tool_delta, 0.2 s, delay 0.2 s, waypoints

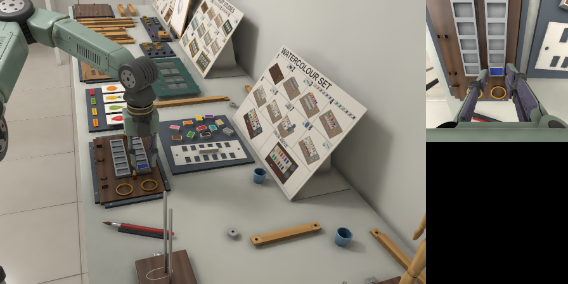R -146 611 768, 0 100 0, 95 0 32, 35. Base. Camera 667, 4 58 81, 100 -7 0

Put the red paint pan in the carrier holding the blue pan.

R542558482500500539489 B499500500
